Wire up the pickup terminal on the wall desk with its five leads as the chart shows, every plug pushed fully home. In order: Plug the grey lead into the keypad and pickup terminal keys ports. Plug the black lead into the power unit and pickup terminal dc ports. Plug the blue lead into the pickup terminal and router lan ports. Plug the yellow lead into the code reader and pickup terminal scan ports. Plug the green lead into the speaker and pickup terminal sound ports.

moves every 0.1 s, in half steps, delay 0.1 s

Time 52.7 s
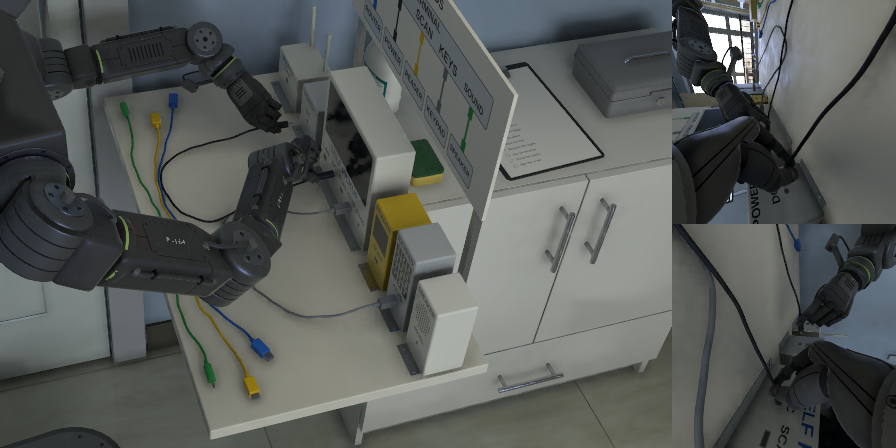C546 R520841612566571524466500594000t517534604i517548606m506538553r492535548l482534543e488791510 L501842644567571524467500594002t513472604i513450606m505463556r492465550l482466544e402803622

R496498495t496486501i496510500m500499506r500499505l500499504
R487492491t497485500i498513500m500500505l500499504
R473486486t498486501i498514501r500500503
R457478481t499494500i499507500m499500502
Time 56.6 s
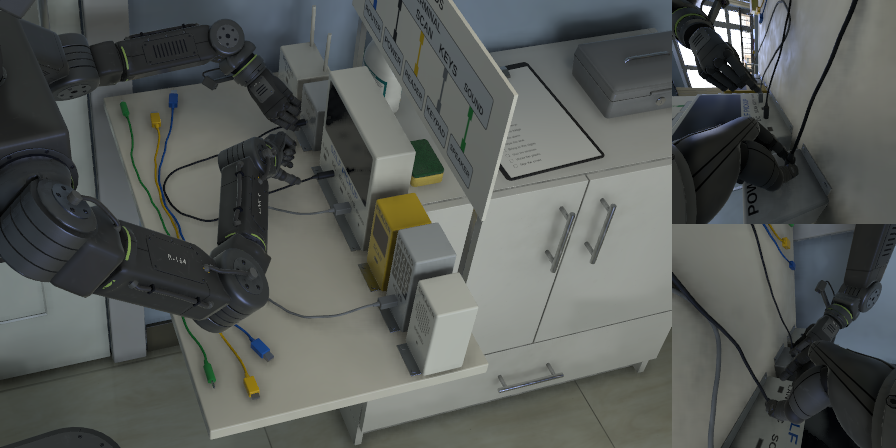C546 R509837608567571523467500594017t512519604i513560605m505536562r492534555l482533550e487796502 L510842647564572525465500593000t515469604i514450606m505462553r492464547l482465543e412799622

hold
L507498504t501475488i506529485
L509498508t501474487i506530484
L510496510
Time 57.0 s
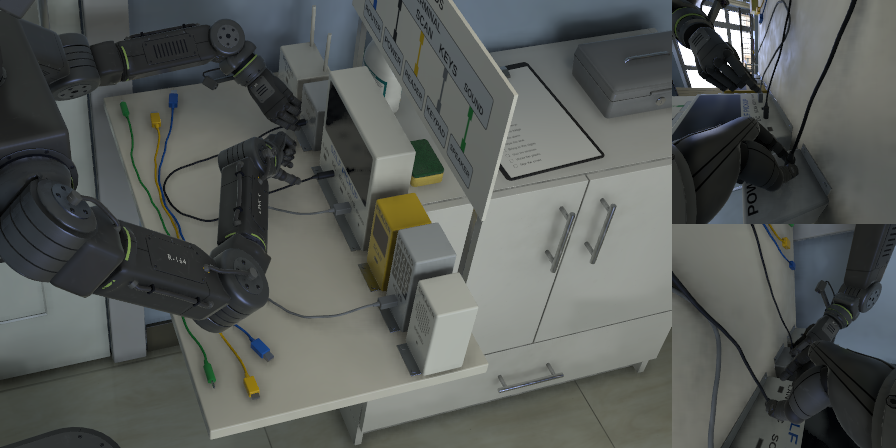C546 R509837608567571523467500594017t512519604i513560605m505536562r492534555l482533550e487796502 L510842647564573525465500594000t515469604i513450606m505462553r492463547l482465543e413799622

L511496512i506531484
L512496511
hold
L508498506
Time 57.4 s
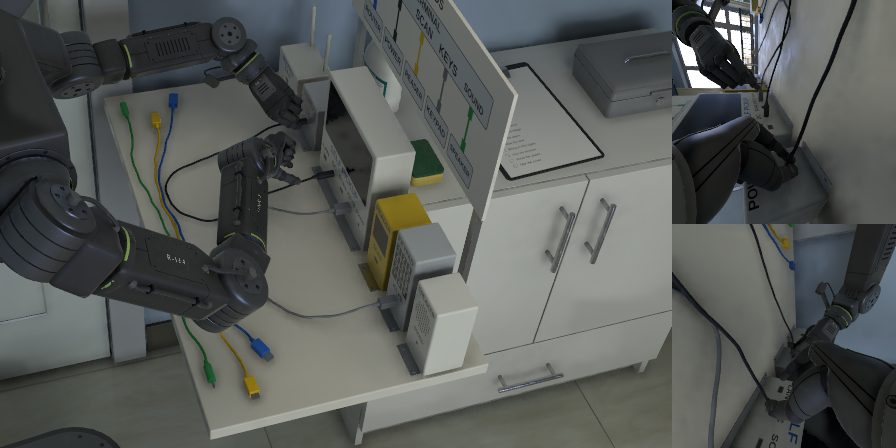C546 R509837608567571523467500594017t512519604i513560605m505536562r492534555l482533550e487796502 L510842648564572524465500594000t514469604i514450606m505462553r492463547l482465543e414798623

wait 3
L507498504
L508498506
L510498507
L512498508
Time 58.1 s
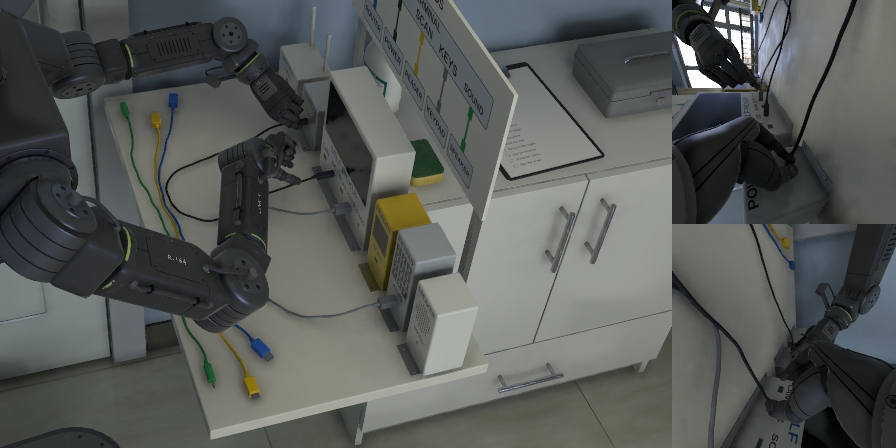C546 R509837608567571523467500594017t512519604i513560605m505536562r492534555l482533550e487796502 L511842648564573524465500594000t514468604i514450606m505462553r492463547l482465543e415798623

hold
hold
hold
R498500474500506500500 L507498504t501480491i504525488
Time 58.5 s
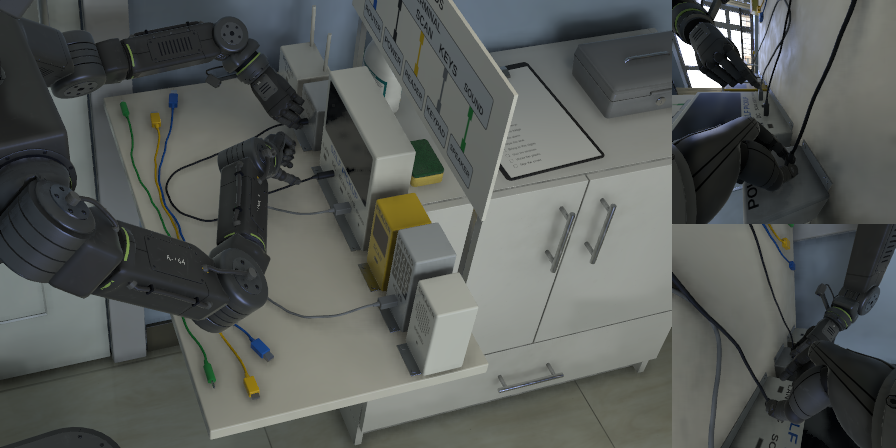C546 R509836607567571523467500594017t512519604i513560605m505536562r492534555l482533550e487796502 L511842649564573524465500594000t515468603i514449606m505462553r492463547l482465543e415798622

R493500447500512500500 L502498501t500493498i501509497
R487500412500520500500 L498498499t500501500i500499500
R484500392500524500500 L495494494t500502500i500499500
R481500378500528500500 L481476489i500499500
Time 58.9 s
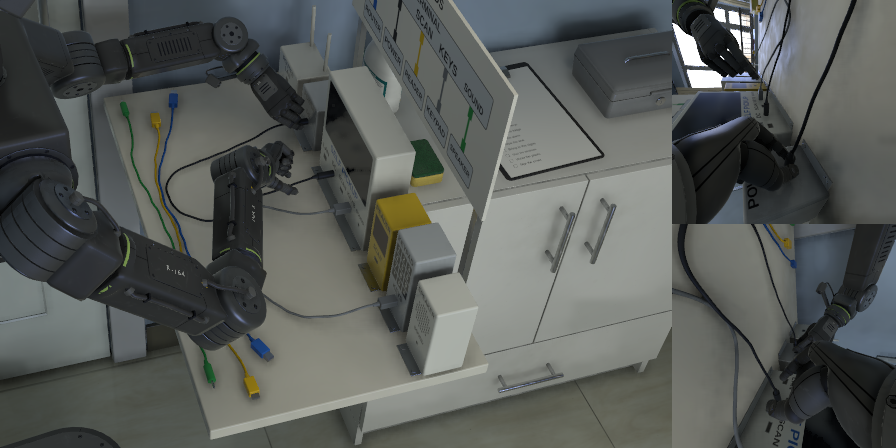C546 R508837599568571519473500596017t512519604i513560605m505536562r492534555l482533550e486799496 L511842649564572525465500594002t515469604i514447607m505462553r492463547l482465543e415798623

R479498374501528498500e484530399 L464456485t500502500i500499500
R477498371501530498500 L443442488500494500500t499506500i499495499m500500501r500501501l500500501e422504522
R477496371499530497500 L425442493500488500500t498510501i499492499m500499503r500500503
R478498372498530499500 L403460507498476499500i499494499m500501504r500501504l501502504
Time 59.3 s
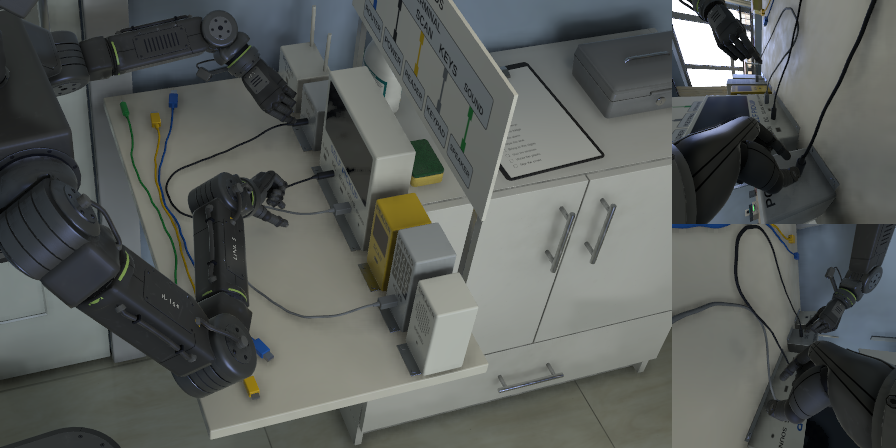C546 R505837579570571509488499599017t512519604i513560605m505536562r492534555l482533550e484804480 L505836648564572526463499593008t515474604i513444606m505462553r492464548l482465543e407800624

R480500373498530499500 L386476519498464499500m500502507r500503504l500501503
R480500373500530500500 L372490532499456497500t499502500r500502505l501501505
R481500378500528500500 L373494534501454498500t499501500i500501500m500500504
R486498411500522500500 L405496525501466498500i500501500m500500502l500501503
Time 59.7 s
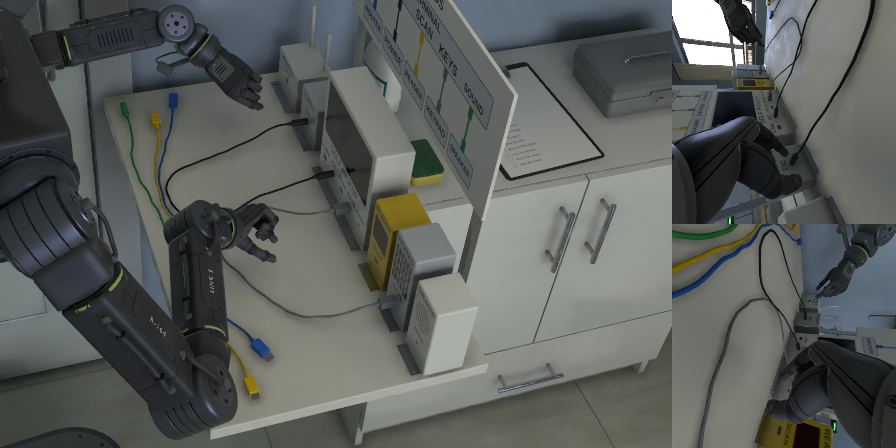C546 R502837559571571498504499600017t512519604i513560605m505536562r492534555l482533550e479807465 L488832651558572538446500584016t513480604i513440605m505464560r492466553l482467548e386800626

R492500448 Lr500500502
Lm500500501l500500501
hold
hold
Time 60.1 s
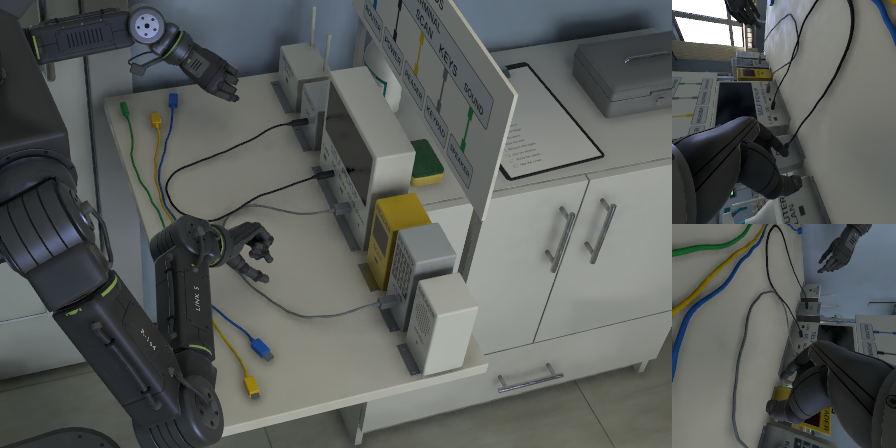C546 R500836551570571493511499599017t512519604i513560605m505536562r492534555l482533550e475807456 L478832654554572544436500577016t513481605i513440605m505464562r492466556l482467550e374799625

L497498498
hold
R498498496
L497498498
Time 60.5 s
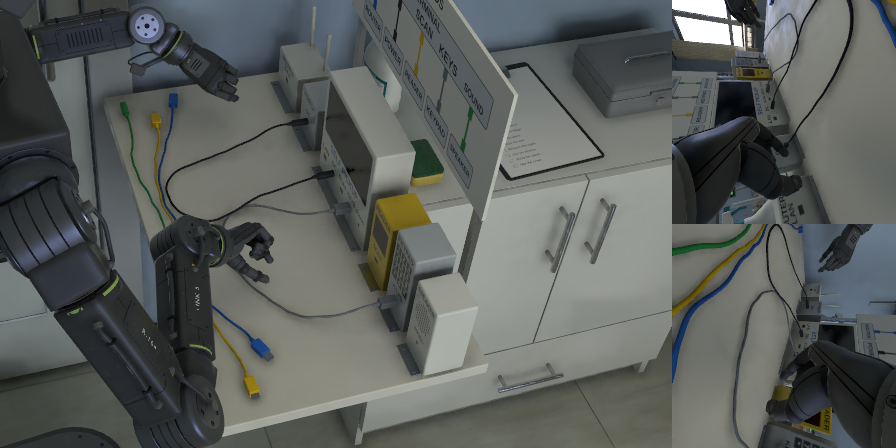C546 R500837551570571492511500599017t512519604i513560605m505536562r492534555l482533550e475807456 L478832654554572544436500577016t513481605i513440605m505463562r492466556l482467550e374799625

hold
hold
R498498496
hold
hold
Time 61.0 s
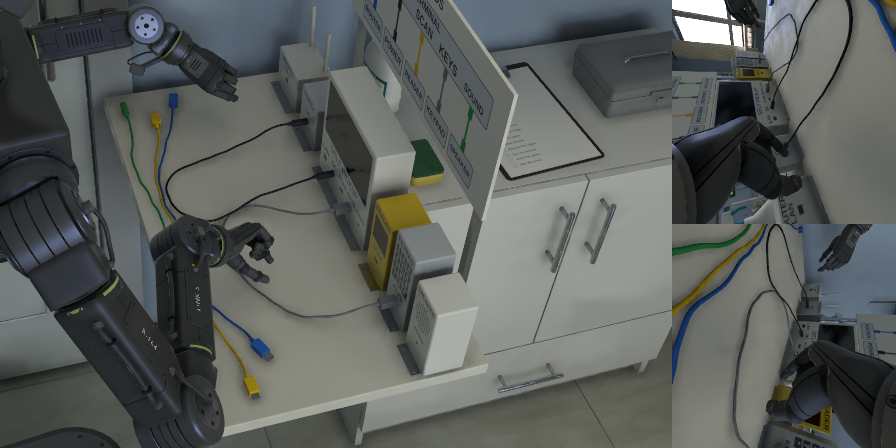C546 R500836550570571492511500599017t512519604i513560605m505536562r492534555l482533550e475807456 L478832654554572544436500577016t513481605i513440605m505463562r492466556l482467550e373799625

hold
Le508518484
Le524544458
Le542564434
Le558572418
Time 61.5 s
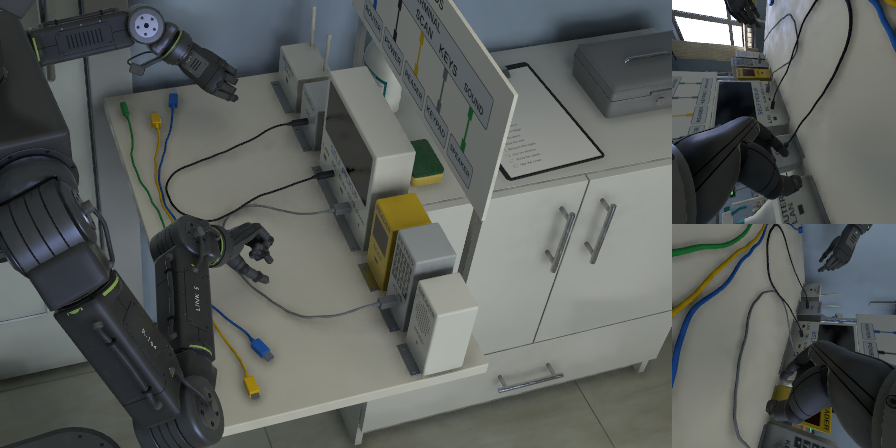C546 R500836550570571492511500599017t512519604i513560605m505536562r492534555l482533550e475807456 L478832654554572544436500577016t513481605i513440605m505463562r492466556l482467550e374801623

Le572570411
Le582562411
Le591552412
Le585536425
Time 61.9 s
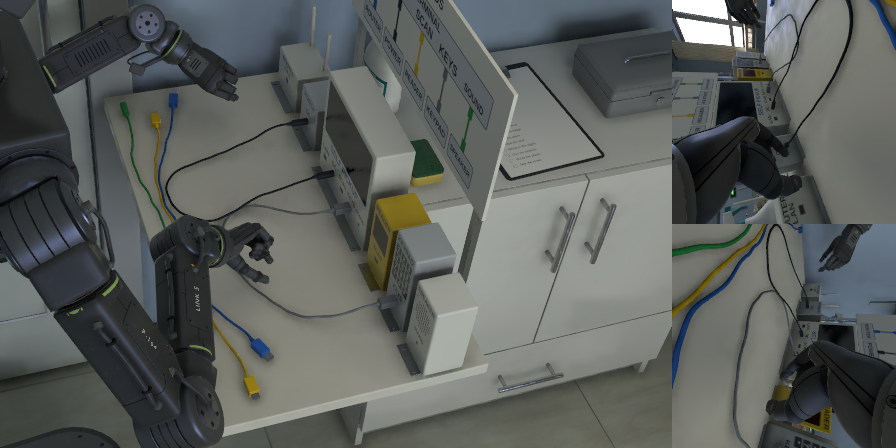C546 R500836550570571492511500599017t512519604i513560605m505536562r492534555l482533550e475807456 L478832654554571544437500577016t513481605i513440605m505463562r492466556l482467550e384812610

hold
hold
hold
hold
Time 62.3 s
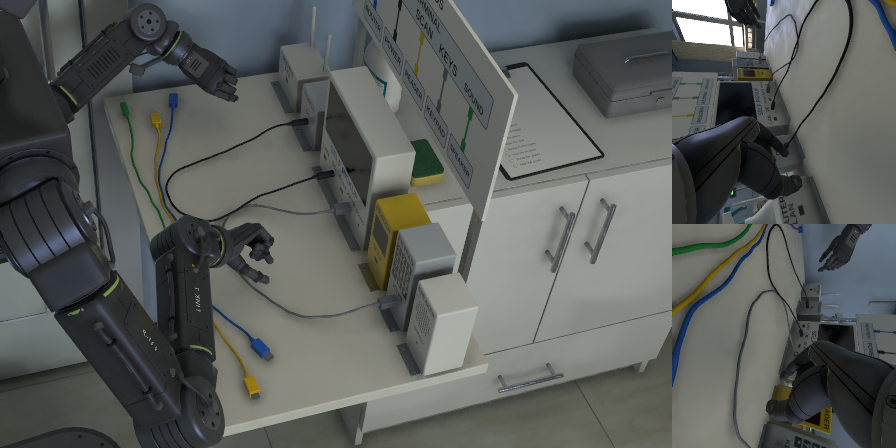C546 R500836550570571492511500599017t512519604i513560605m505536562r492534555l482533550e475807456 L478832654554572544437500577016t513481605i513440605m505463562r492466556l482467550e394816601

R493500461500508500500 L456498511500484500500e455502499
R487500423500518500500 L415500525500468500500e405498498
R484498399500526500500 L380500534502454501500e365492496
R481496400500532500500 L373500534501450498500e378492480
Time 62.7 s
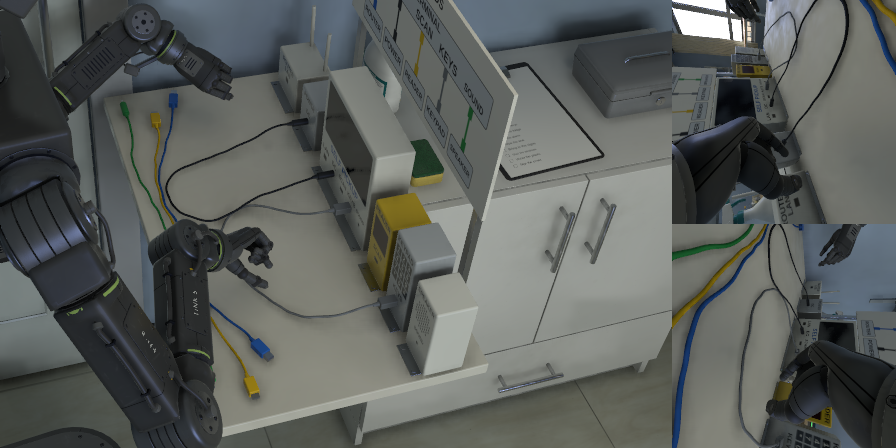C546 R500837546570571490514500599017t512519604i513560605m505536562r492534555l482533550e474806453 L473832656550572548431500573016t513481605i513440605m505463562r492466556l482467550e389817600

R487498423498536499500e448514467 L400502526501450498500
R492500448498540499500e430534496 L436506519501450498500
R497500469498544499500e398556522 L466510511503450499500
R498500474500546500500e369566539 L478512507502450501500e507516444
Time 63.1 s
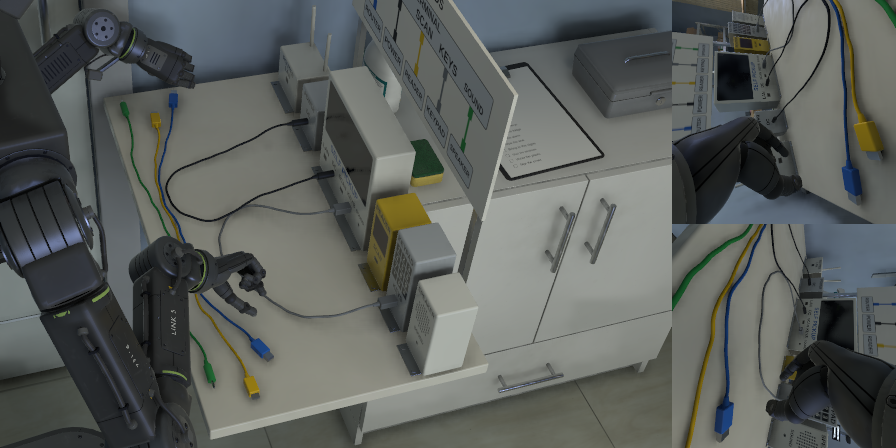C546 R497836532567571478532500595017t512519604i513560605m505536562r492534555l482533550e467807445 L456832661536571560414500552016t513481605i513440605m505463562r492466556l482467550e374816596

R495500475500546500500e351564551 L483514503502448501500e501512455
R495500472498544499500e351552559 L483514503501450498500e496508466
R495500475498540499500e376536558 L484512502501456498500e495504472
R497502479497532498500e402524552 L489508502501464498500e496502481
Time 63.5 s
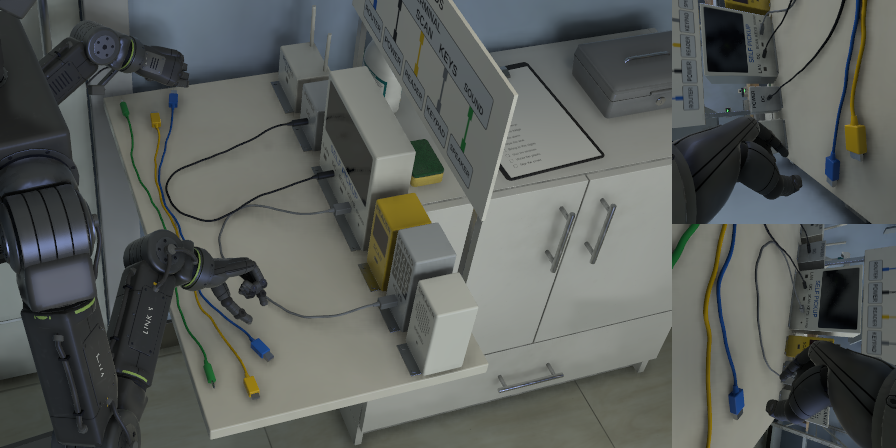C546 R497836528559572463553499585017t512519604i513560605m505536562r492534555l482533550e446817452 L452835663518571568403499526016t513481605i513440605m505463562r492466556l482467550e374819588

R497502486498522499500e431514540 L494506498503474499500e494500491
R498502492498514499500e452508528
L498500499
L498498499500498500500
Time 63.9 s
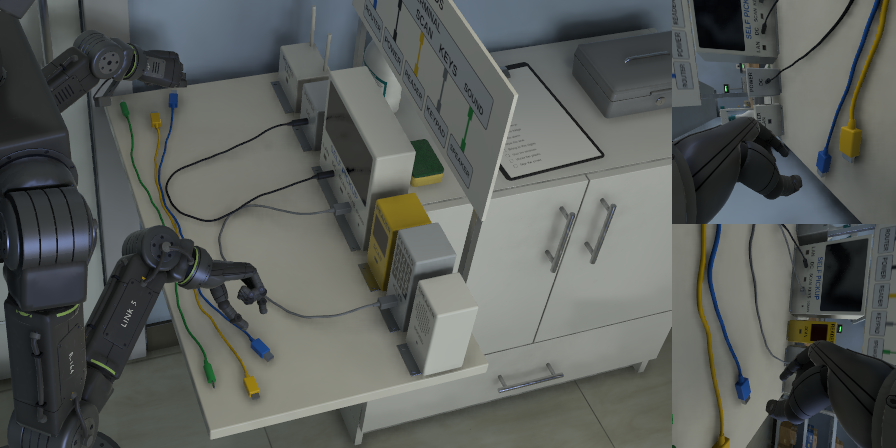C546 R497836525553571454565500576017t512519604i513560605m505536562r492534555l482533550e433820459 L450836663507571570400500509016t513481605i513440605m505463562r492466556l482467550e373819586

hold
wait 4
L501498498
R500500500
hold
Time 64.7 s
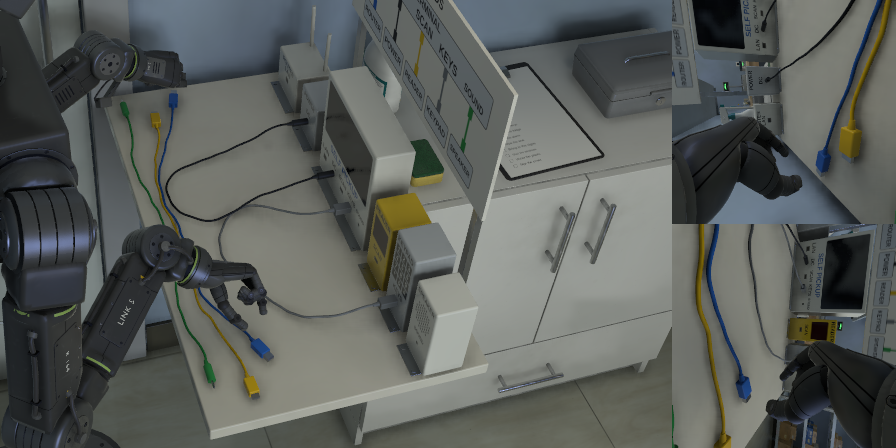C546 R496836525553571453566500575017t512519604i513560605m505536562r492534555l482533550e432820460 L450836663506571570400500508016t513481605i513440605m505463562r492466556l482467550e373819586

L500500500
hold
hold
hold
R506520495500506500500e480502511 L502520504500492500500e502500501
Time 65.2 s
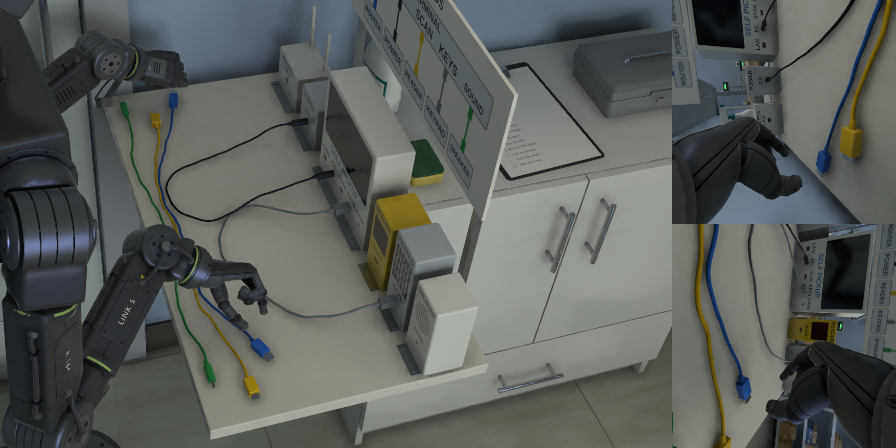C546 R497837526553571453566500575017t512519604i513560605m505536562r492534555l482533550e432820460 L451836664506571570400500508016t513481605i513440605m505463562r492466556l482467550e373819586

R511540491500514500500e465502522 L506540509500484500500e507502500
R515556488500518500500e466504525 L508556510500482500500e507502500
R512558489500516500500 L508558510502484501500e506502502
R508556491 L504556505502488501500e504502501
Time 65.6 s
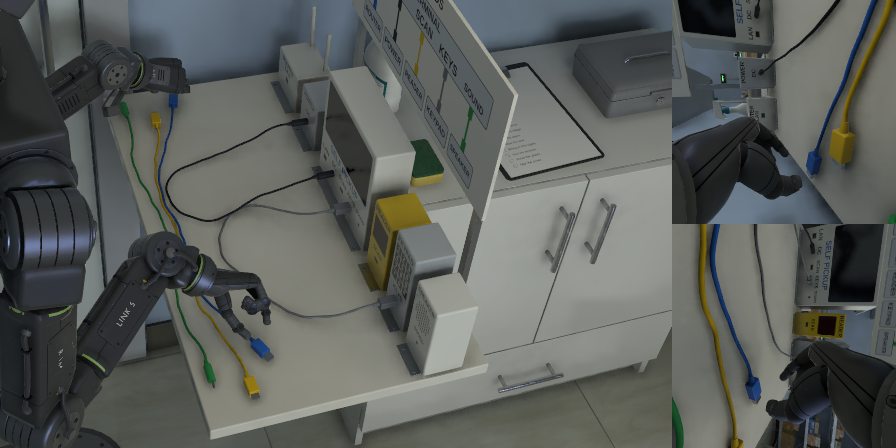C546 R498843524550571450571500570017t512519604i513560605m505536562r492534555l482533550e428820463 L451843665501571570400500501016t513481605i513440605m505463562r492466556l482467550e374819586

R503550495 L501548503e504500498
R501534496500502500500 L498534499
R499518497
L499506497
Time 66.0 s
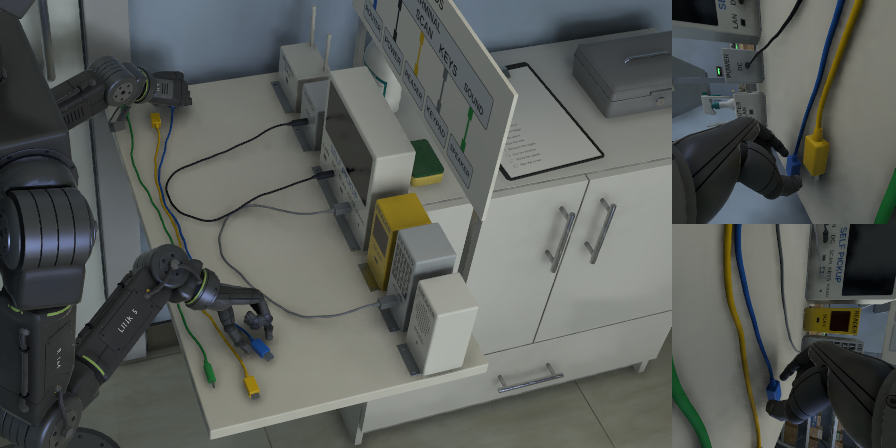C546 R499850524548571448573500568017t512519604i513560605m505536562r492534555l482533550e427820464 L452850666497571571400499497016t513481605i513440605m505463562r492466556l482467550e375819586

hold
hold
hold
Rt500505500i500495500 Lt500495500i500505500
R498502499 L498500499
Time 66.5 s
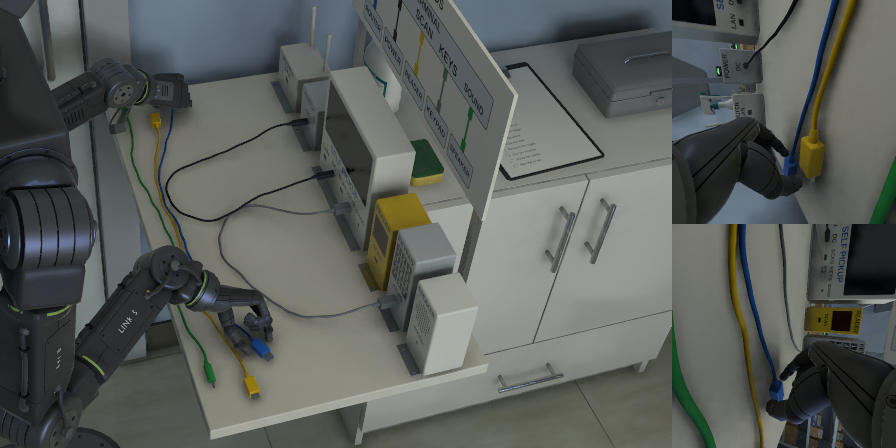C546 R499851524548571448573500568017t512519604i513560605m505536562r492534555l482533550e427820464 L452851666497571571400499497016t513481605i513440605m505463562r492466556l482467550e375819586

Ri500495500 Lt500495500i500506500
Rt500504500i500495500 Lt500496500i500506500
Rt500504500i500495500 Lt500496500i500506500
Rt500504500i500494500 Lt500496500i501506500
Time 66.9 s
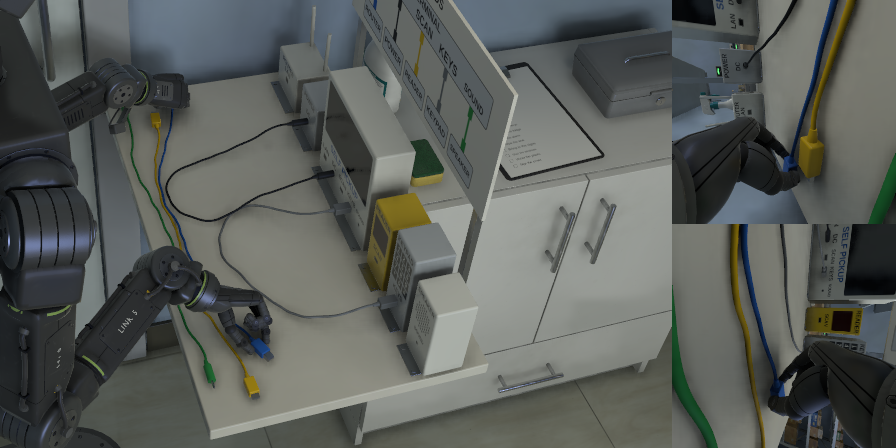C546 R499851524548571448573500568008t513524604i513554606m505536562r492534555l482533550e427820464 L452851666497571571400499497007t513475605i513447606m505463562r492466556l482467550e375819586

Rt500502500 Lt500498499i501504499
Rt501504499i501495499 Lt500493498i501508497m500500499r500500499l500500499
R499492497500498500500t501509497i502491496m500500498r500501498l501501498 L498488499501506498500t501489496i502512495m500500497r500500497l500500498
R499478497500496500500t501512496i502488495m500500497r500500497 L498466499501514498500t501488496l501500498
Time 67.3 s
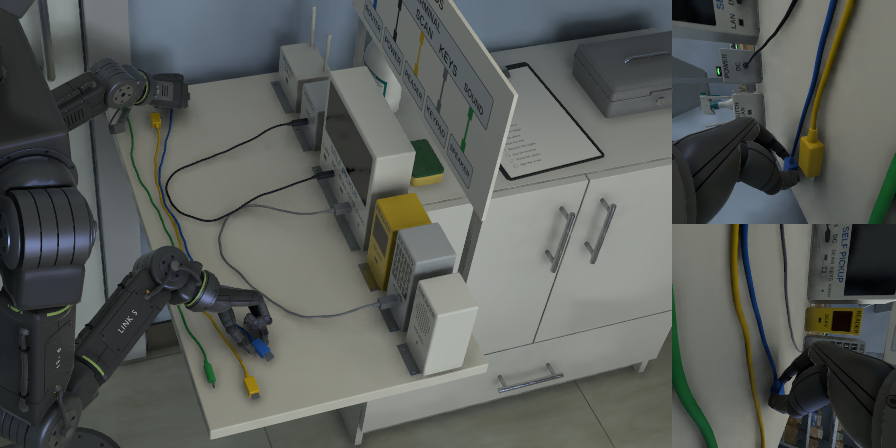C546 R499851524548571448573500568006t513525605i513552606m505536562r492534555l482533550e427820464 L452851666497571571400499497006t513475605i513449606m505463562r492466555l482467550e375819586

R499462497500492500500t501512496 L501442496500524500500t501489497i501509497m500500497l501500498
R498448499501490498500t501513496m500500497r500500498l500500498 L506426487500534500500t501493499i501505499m500500497r500500498l501500498
R500442500500486500500m500500497r500500498 L524428468500540500500t501492498i501507498r500500498l500500498
R502442504500484500500r500500498l500500498 L547444445500546500500t501491498i501508498m500500497r500500498l500500498e472474556
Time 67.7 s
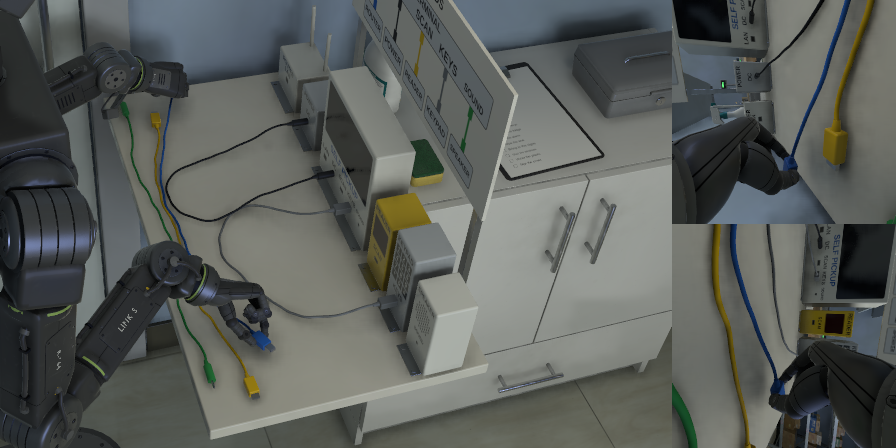C546 R499845524550571450570500571005t513526604i513551605m505537559r492534552l482533547e428820463 L452842665507570571400500510005t513474604i513449606m505463558r492466552l483467547e369816592

R507448507500480500500 L571460425498548499500t501490497i502510497r500500498l500500498
R511458512500476500500m500500497r500500498l500501498e506500499 L584474412498548499500t501489497i502512496m500500498r500500498
R513464516500474500500e503500499 L590478406498548499500t501488497i502513496m500500498r500500498l500499498
R514470519501472498500e512500496 L591482405500548500500t501488496m500500498r500499498
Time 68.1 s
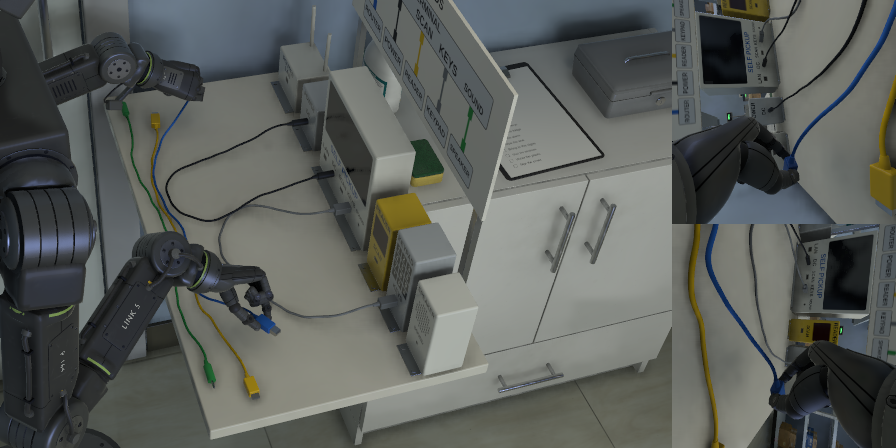C546 R500837526555571456562501578005t513526604i513551605m505537556r492534550l482534545e430820461 L464836654524570567406500534005t513474604i513449606m506463555r492466550l482467545e366813600

R515470520501470498500m500500498r500501498l500501498e529500489 L588484405500550500500
R519472522501468498500e542498485 L587488407500550500500m500499498l500499499
R519472522500468500500 L579492416498550499500
R519474525500468500500m500501499r499501499 L569498426498550499500r499499499
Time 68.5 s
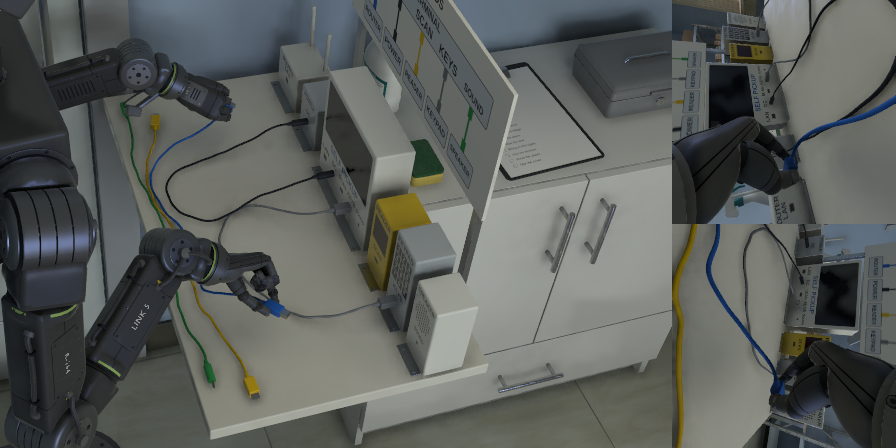C546 R503833530562571466548500588005t513526604i513551605m505537554r492535548l482535543e433820460 L478834639541570558418499558005t513474604i513449606m506462553r492466548l482465543e372812606

R518474524500468500500 L561504435498550499500e543484544
R519474525500468500500 L555506441498550499500
R518474524500470500500 L554508442498548499500
R520474523502470501500 L555508443500548500500
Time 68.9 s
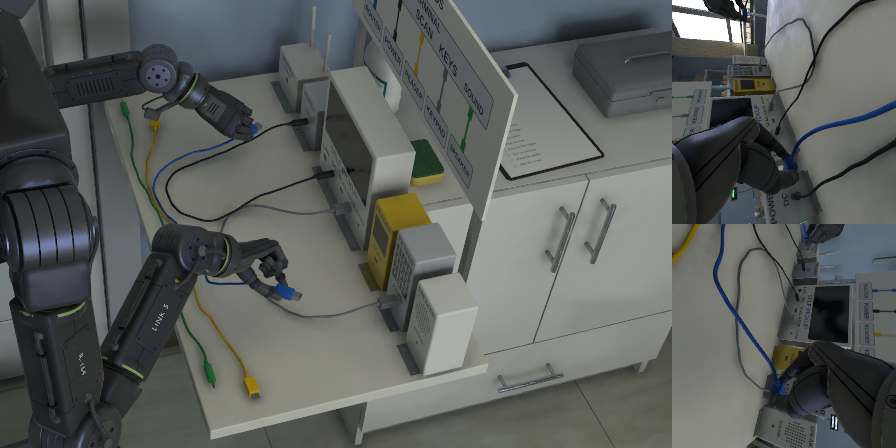C546 R507829534567570477532501595006t513526604i513551605m505538553r491535547l482535543e441819458 L489835628555570545436500577005t513474604i513449606m506462552r491465547l482465543e379810613

R519474522502470501500 L554508445500548500500
R519476522502470501500 L555510448500548500500
R521480519500474500500 L550518459500540500500
R525486517 L547534474498528499500
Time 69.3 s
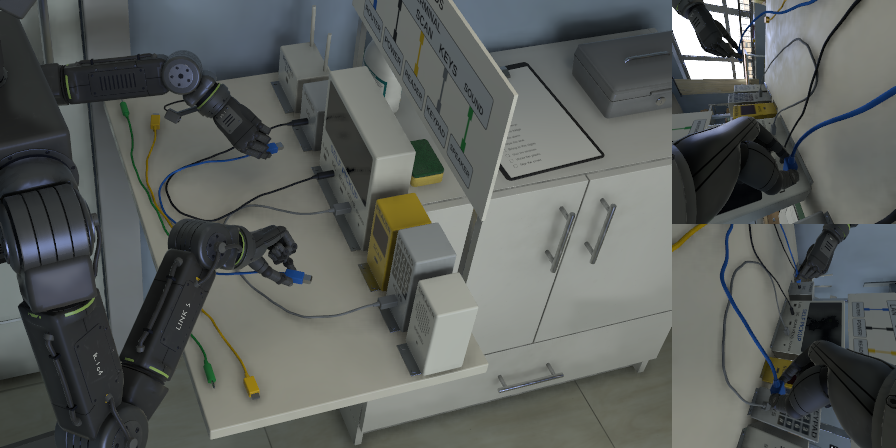C546 R510825539570571488516500599006t513526604i513551605m505538553r491535547l482535543e450817456 L498837620564570530458499591005t513474604i513449606m506462552r491465547l482465543e388808617

R525492512 L535536488
L521526495
R508498503503498499500 L508512498
R500498500 Lt502489497i502510496r500499499
